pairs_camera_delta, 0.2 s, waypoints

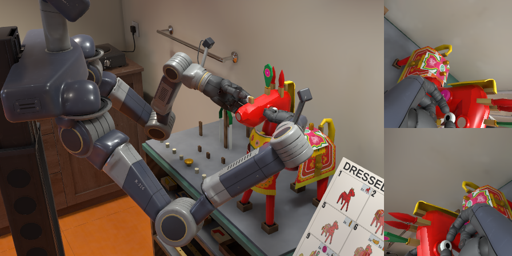R 204 -41 1147, -47 -36 81, 85 9 53, 5, tips 18 32 107, 18 60 109, 6 45 65, -10 42 58, -21 41 52. L 154 -73 1224, 51 39 -77, -72 -30 -63, 5, tips 18 -32 107, 18 -60 108, 6 -45 63, -10 -42 56, -22 -42 51. Base. Camera 832, -4 -90 -44

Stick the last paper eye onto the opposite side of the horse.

R: position x=+0 y=+0 z=+0 grip=-5 thumb thumb_x=+0 thumb_y=+3 thumb_z=-2 index index_x=+1 index_y=-5 index_z=-3 middle middle_x=+0 middle_y=+0 middle_z=+0 ring ring_x=+0 ring_y=+0 ring_z=+0 little little_x=+0 little_y=+0 little_z=+0 | L: position x=+9 y=+5 z=-15 rotation rx=-0.9 ry=+0.0 rz=-0.4 grip=-5 thumb thumb_x=+0 thumb_y=-6 thumb_z=-3 index index_x=+1 index_y=+8 index_z=-4 middle middle_x=+0 middle_y=+0 middle_z=+0 ring ring_x=+0 ring_y=+0 ring_z=+0 little little_x=+1 little_y=+1 little_z=+1 | base forward=+0 left=+0 turn_left=+0.0
